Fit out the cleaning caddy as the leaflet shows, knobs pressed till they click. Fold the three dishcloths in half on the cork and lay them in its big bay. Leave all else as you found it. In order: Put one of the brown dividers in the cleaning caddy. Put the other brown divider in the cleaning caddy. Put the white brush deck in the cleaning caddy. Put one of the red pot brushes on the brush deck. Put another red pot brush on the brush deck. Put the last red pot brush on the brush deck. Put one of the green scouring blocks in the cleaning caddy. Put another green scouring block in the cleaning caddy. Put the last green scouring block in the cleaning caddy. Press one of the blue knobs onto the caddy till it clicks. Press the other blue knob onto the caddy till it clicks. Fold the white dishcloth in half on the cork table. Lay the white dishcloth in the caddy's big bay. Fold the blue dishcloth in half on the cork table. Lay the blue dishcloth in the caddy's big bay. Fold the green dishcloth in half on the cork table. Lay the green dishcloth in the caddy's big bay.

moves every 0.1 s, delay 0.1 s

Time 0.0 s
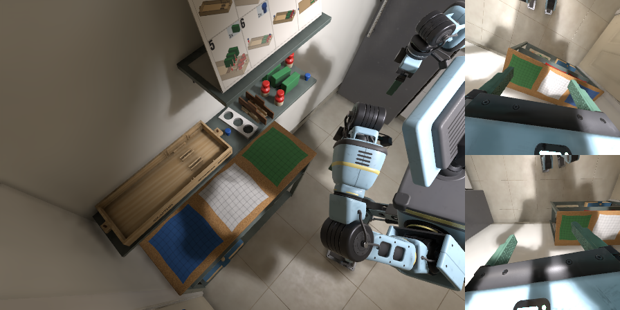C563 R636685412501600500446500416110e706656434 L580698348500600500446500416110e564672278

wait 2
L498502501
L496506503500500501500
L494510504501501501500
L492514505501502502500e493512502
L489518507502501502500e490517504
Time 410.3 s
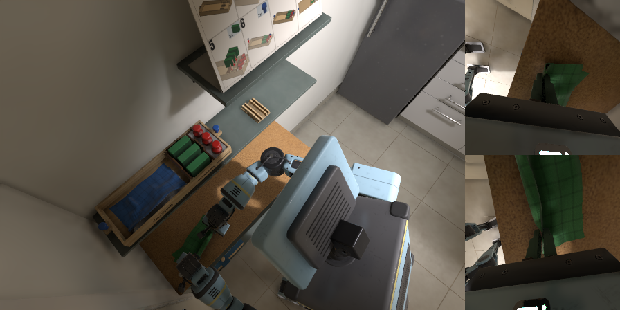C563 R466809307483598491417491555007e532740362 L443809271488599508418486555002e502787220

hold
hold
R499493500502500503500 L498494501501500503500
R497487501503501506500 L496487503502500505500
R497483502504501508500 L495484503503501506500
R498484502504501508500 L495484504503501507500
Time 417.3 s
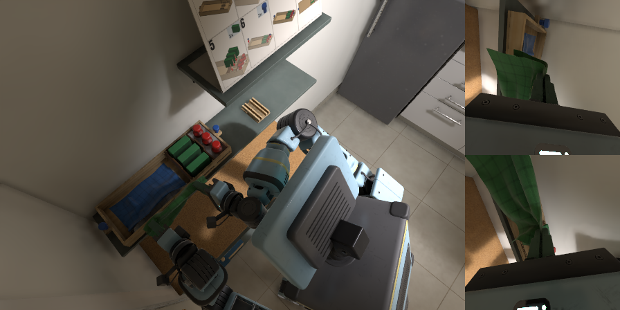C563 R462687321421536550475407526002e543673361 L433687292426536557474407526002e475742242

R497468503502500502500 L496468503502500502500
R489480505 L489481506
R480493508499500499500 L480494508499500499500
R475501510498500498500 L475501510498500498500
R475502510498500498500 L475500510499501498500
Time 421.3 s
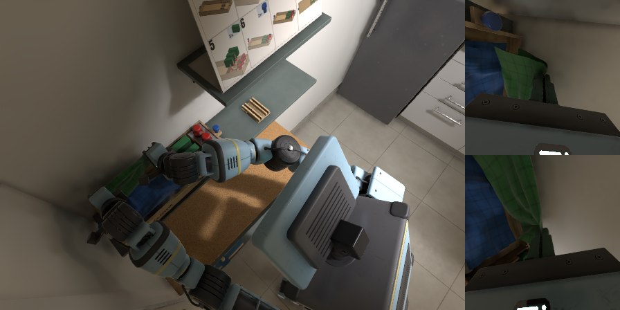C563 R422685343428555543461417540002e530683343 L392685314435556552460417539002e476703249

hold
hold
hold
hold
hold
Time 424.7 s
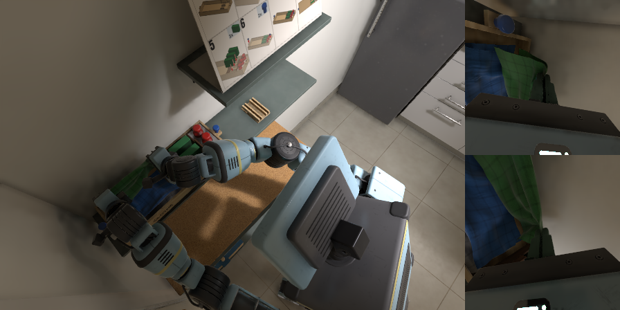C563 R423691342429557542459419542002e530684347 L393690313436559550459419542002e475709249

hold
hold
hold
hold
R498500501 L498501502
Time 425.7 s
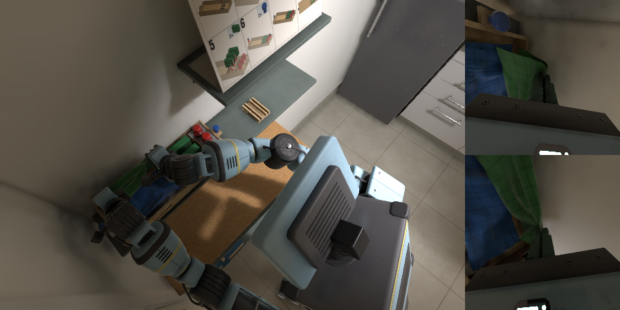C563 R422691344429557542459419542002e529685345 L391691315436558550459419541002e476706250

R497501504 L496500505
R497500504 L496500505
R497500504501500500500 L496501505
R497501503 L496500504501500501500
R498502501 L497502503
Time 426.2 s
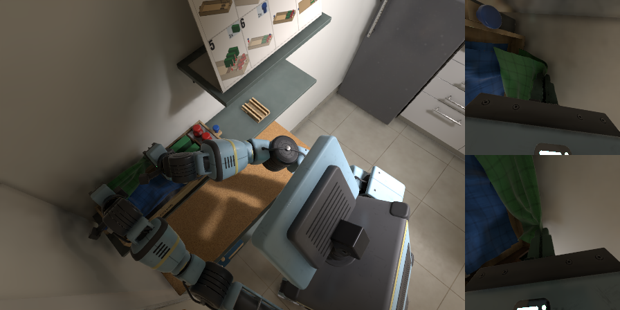C563 R420691346429557542459418541002e528685343 L389691317435557550459418541002e477701252

R499504500 L498505501500500500500
R500505500499500500500 L500506500499500499500
R500505501 L500506500
R500505500 L500506500
R500506500 L500506500
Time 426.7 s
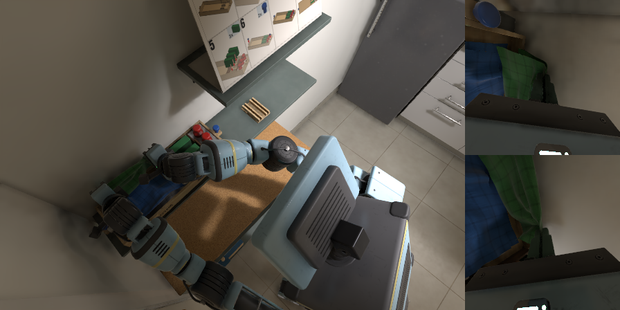C563 R420693346429557542459419541002e528687345 L389693318436558550459418541002e477703252

R500506500500500499500 L499505500
R500505500 L499505500499500499500
R500504500499500499500 L500506500
R500504500 L501505500
R500503500 L500504500
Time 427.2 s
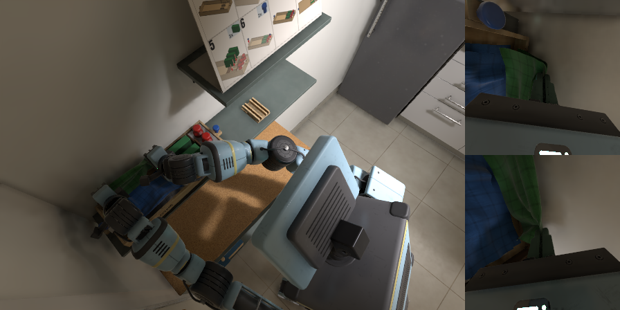C563 R420696346430558542458419542002e528688345 L388696318436558550459419542002e476705252

hold
hold
hold
hold
R503501498 L503499497
R505501496499500500500 L506498494499500499500
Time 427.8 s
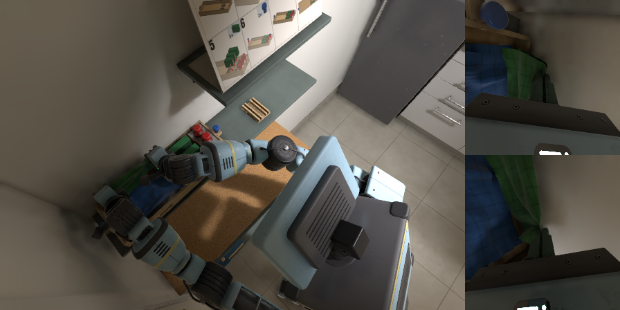C563 R420696346430558541458420542002e528688346 L389697318436558550459419542002e476706251

R506501495499500499500 L507499492
R506501494 L508499492499500499500
R506501494499500499500 L507500492498500498500
R506502495498500499500 L507499492
R506502494498500499500 L508499492499500499500
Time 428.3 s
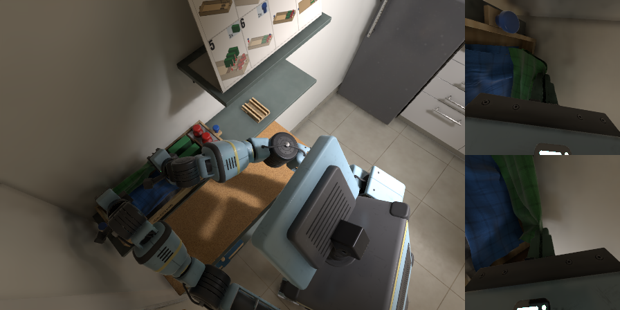C563 R423697343431560541457421543002e529687349 L392696314437561548457421544002e475711249

R506503493498500498500 L508501492498500498500
R506504493 L508502492e499507501
R506504493498500498500 L509501491498500498500
R506504494498500498500 L509502491498500498500
R507503494498500498500 L508501491498500498500
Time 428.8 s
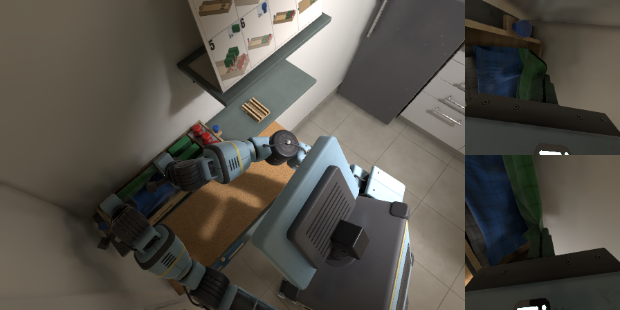C563 R426699340433563538455424546002e530687350 L397696309439564547455423546002e474715248

R507505494498500498500 L507503493498500498500
R506506494498500498500 L507503494498500498500
R506506494498500498500 L507505494498500498500
R506506493498500497500 L506505493498500498500
R506506494498500497500 L506505493497500497500
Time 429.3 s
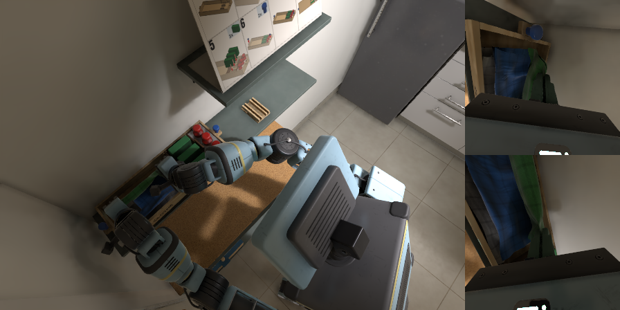C563 R430702336435566536452427548002e530687352 L401698306441568544452427548002e473718247

R506506494498500498500 L506504494
R504503497498500499500 L504502497499500499500
hold
R500500500
hold
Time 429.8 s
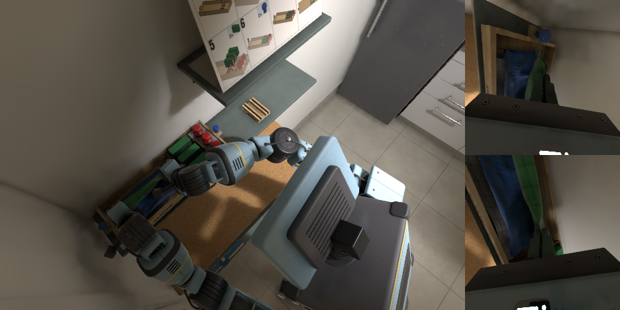C563 R432703334436569534450429550002e530688353 L403700304443570543450429550002e473719247

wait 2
R503504497499500498500 L503504497498500499500
R506507494498500497500 L506508494497500497500
R507509492497500497500 L507510492496500496500
R507508493497500497500 L507510492496501496500
R506507494497500497500 L507509493497501497500
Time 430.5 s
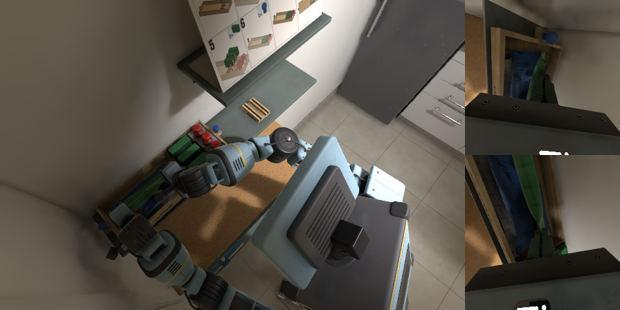C563 R434706332439572532448433552002e530688353 L406703301446574540447433553002e472721246

R505505495497500497500 L506508494498500498500
R505505495 L505507494498500498500
R505505495499500498500 L505508494498500498500
R505505496498500498500 L505508495
R504504496498500498500 L504508495498500498500
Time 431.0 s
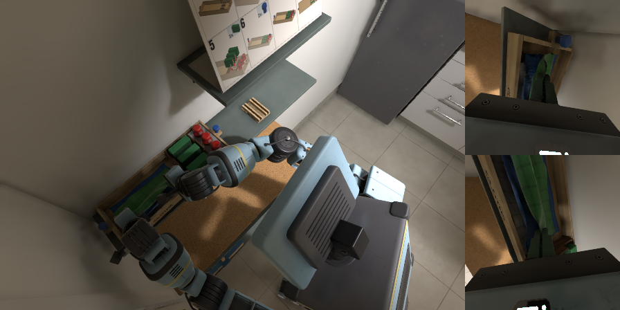C563 R437709329442576529445437555002e530689354 L409707298449578537445437556002e472725244

R502504498 L502507497
R500505499499500499500 L500506500499500499500
R499505501498500499500 L499507501499500499500
R498505502498500499500 L499506502498500499500
R499505502499500499500 L499506502
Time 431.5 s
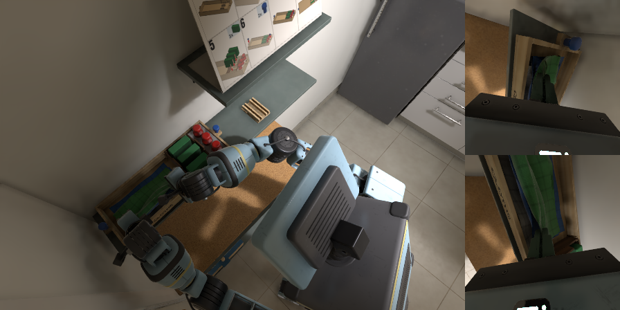C563 R437712328444578527444440557002e530691354 L409711297451580535444440557002e472727244

R499504501499500499500 L499505501499500499500
R499502501
L500501500
R500500500
hold
R500500500500500500512 L500500500500500500512
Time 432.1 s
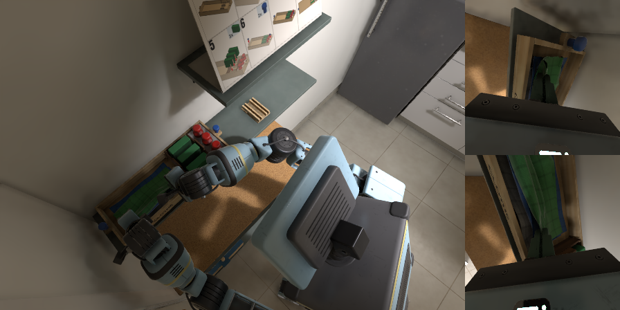C563 R437713329445579526443441557002e530691354 L409713298452581534443441558002e472727244

R500499500 L500499500
R500498500 L500499500500499500500
R500498499 L500498500
R501498499 L500498500
R501498499500500499500 L500498500
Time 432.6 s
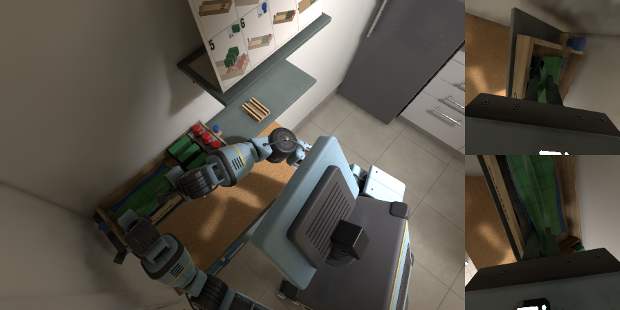C563 R437713329445579526443441557014e530691354 L409712298451581534443441557014e472726245

R500497500 L500498500
R501496499500500500500 L501496499
R503495498501500501500 L503495498501500500500
R504495498 L504494497501500501500
R504494498501500501500 L503495497501500501500
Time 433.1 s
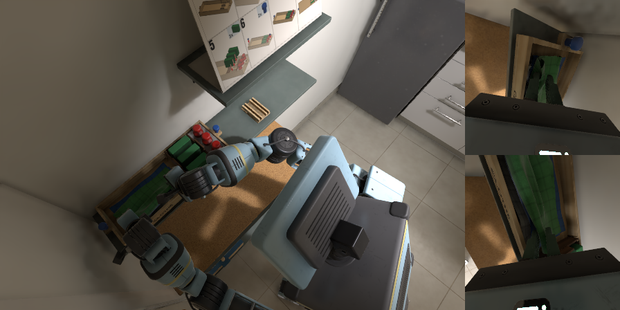C563 R438710328444579527443440557014e530689354 L410710297451580535443441557014e472726244

R504494497 L503494497501500501500
R503494497501500501500 L503494497
R503494497 L503494497501500501500
R504494497501500501500 L503494498
R504492498502500502500 L503492499502500502500
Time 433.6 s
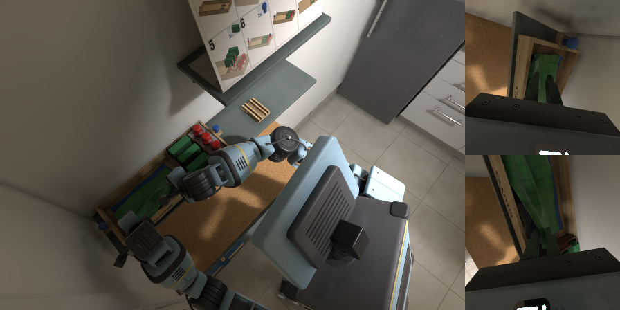C563 R440707327443577528444439556014e531688354 L412707296450579536444439556014e472726244

R505489500504500504500 L504489500504500504500
R506487500504500504500 L504488500505500504500
R506487499504500504500 L504488500505500504500
R505487499505500504500 L504488500504500504500
R504489499505500504500 L503489500504500504500
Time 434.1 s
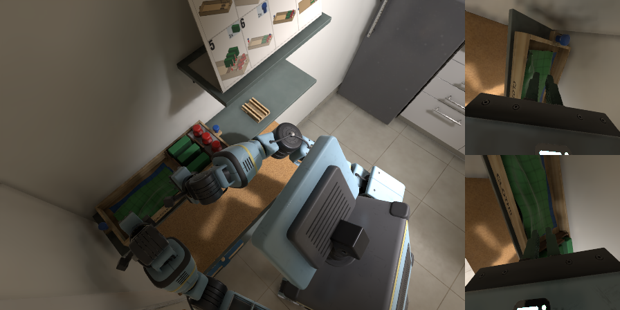C563 R443701326438571533449431551014e533684355 L414701296445572542449431551014e472727243

R503493499 L502493500
L501498500501500501500
L500500500
hold
R500500500
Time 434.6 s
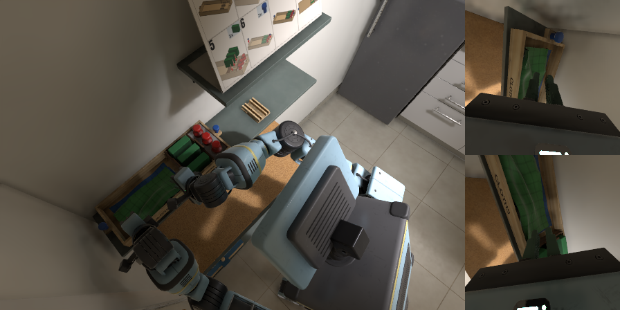C563 R444699326436568535450428549014e534683356 L414698296442569544451428549014e472728243

hold
R504499500501500502536 L503499499501500501536
R511498498504500505500 L510498498504500504500
R517496498506500506500 L516497498506500506500
R519495497507500507500 L517496497506500507500e505520503
R519495497507501507500 L516495497506500507500e505519502
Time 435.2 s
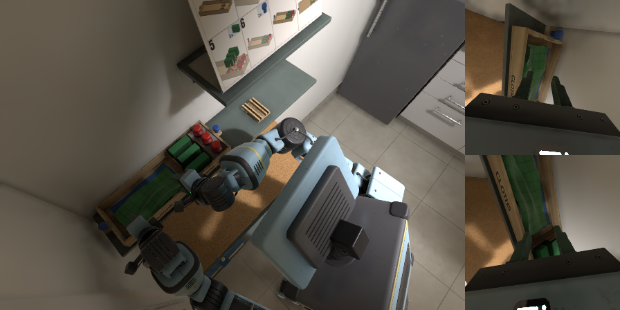C563 R449697325432561539456422544050e537681360 L419697295438562548456422544050e473734243

R518496497506501507500 L517496498507500506500
R518498497506500506540 L516498496507500506540
R518500495507500506540 L516500494506500506540
R518502494507500506540 L516502493506499506540
R518502494506500506537 L516503492507500507540
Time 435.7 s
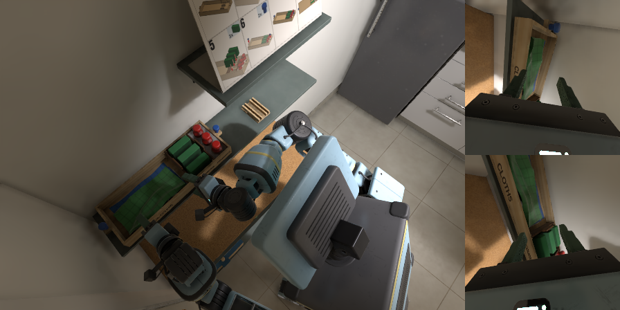C563 R459696323425546546467412534080e540679363 L428696293431548554466412534076e475745242

R518503494506500506500 L517503492507500507527
R518503493507500507500 L517502492506500506500
R518502493507500507500 L516502492506500506500
R518502493506501506500 L516502492506500506500
R514502495505501504500 L513502494505500505500
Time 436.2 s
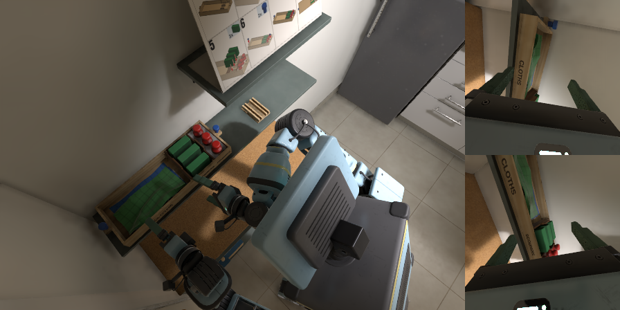C563 R469698320420531551478405523110e541677363 L437697288426532559477405523110e479756238

R507501498503500502500
R501500500
hold
L500500500
hold
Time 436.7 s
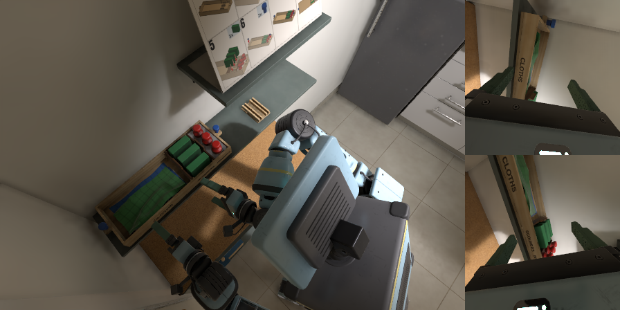C563 R472698319419526552481404519110e541676363 L440698287425528560480404520110e480758238

hold
hold
hold
hold
hold
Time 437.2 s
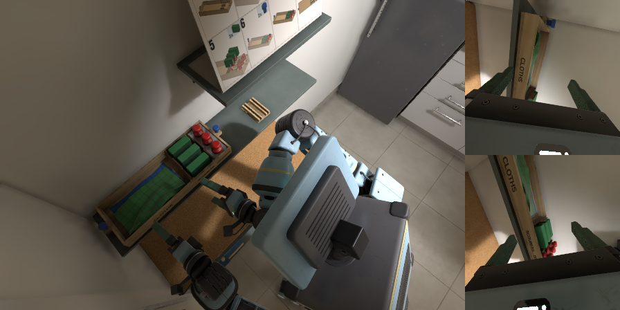C563 R472698319419527552481404519110e541676363 L440698287425528560480404520110e480758238

hold
hold
hold
hold
hold
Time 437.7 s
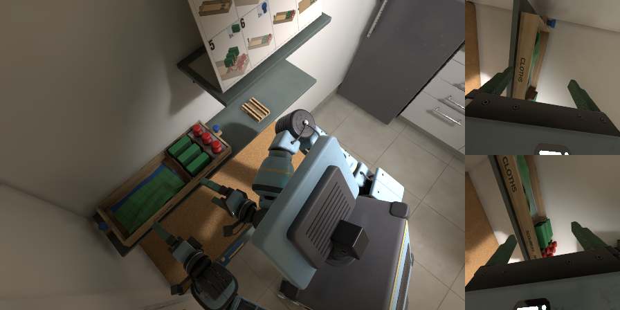C563 R472698319419527552481404519110e541676363 L440698287425528560480404520110e480758238

done
